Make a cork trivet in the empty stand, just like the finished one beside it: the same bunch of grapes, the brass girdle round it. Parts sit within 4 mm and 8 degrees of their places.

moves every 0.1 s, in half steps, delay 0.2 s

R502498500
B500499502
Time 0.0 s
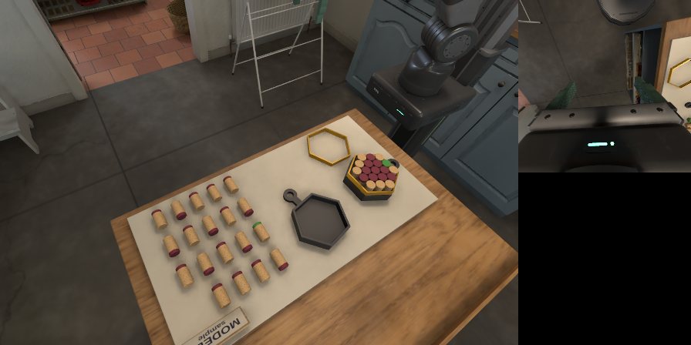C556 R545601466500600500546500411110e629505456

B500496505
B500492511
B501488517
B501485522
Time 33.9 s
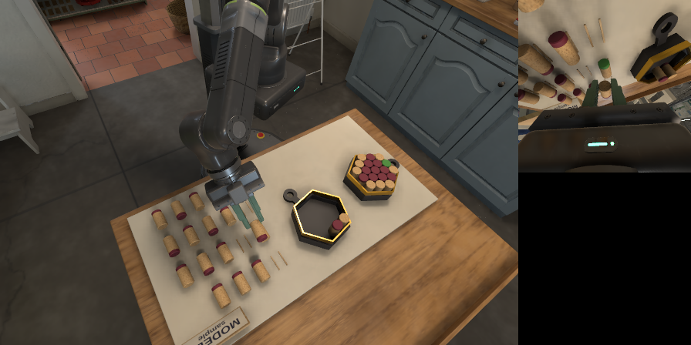C556 R514639314545581461587470538023e508524400

R599458535527514473500
R599460535526514475500
R595462532528512476500
R578472528528512476500
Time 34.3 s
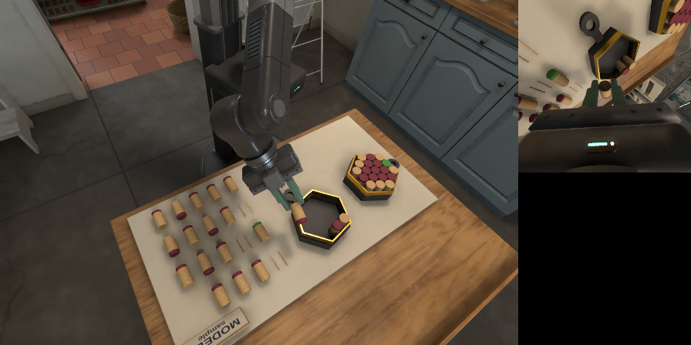C556 R535630322556578471583448520023e515519406

R557482521530516476500
R530492511542536479500
R511496505556558480500
R501498504560568481500
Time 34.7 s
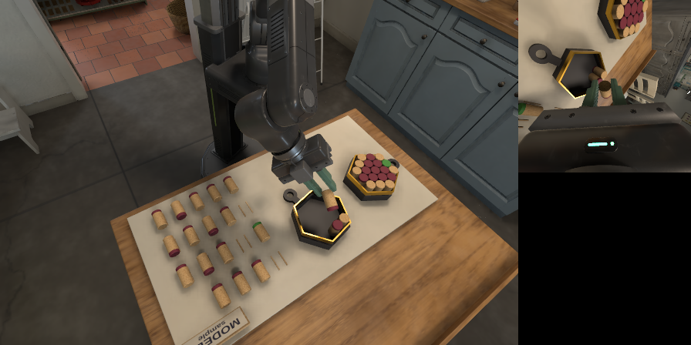C556 R548626326565573480573432490023e518519407

R500498502562570481500
R500500502562570481500
R500500502562568481500
R500498502562568481500
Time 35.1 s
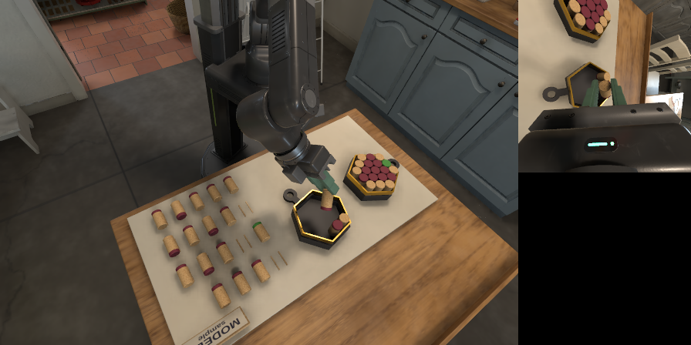C556 R549626326565573481542444429023e518519406

R500498502562570481500
R500498502562570481500
R500498502557564484500
R500498502535540490500
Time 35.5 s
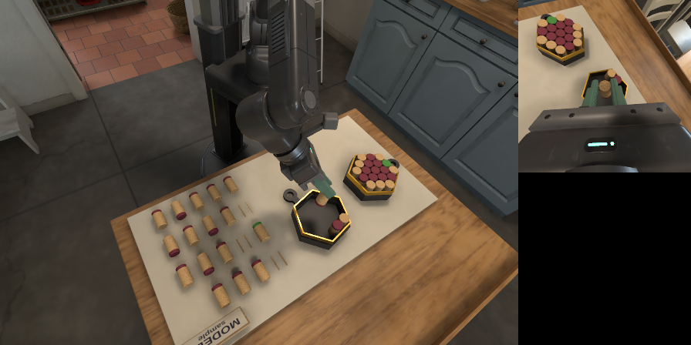C556 R548626326566573481490483402023e518519406

R502498502513514497500
hold
hold
R523504497493500484500
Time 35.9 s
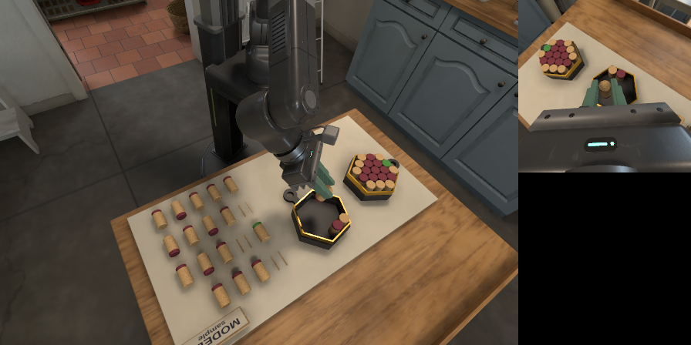C556 R549626326565573481472500404023e518519406

R545512490491500469500
R543520489490500463500
R532524493488500462500
R515532497491500475500
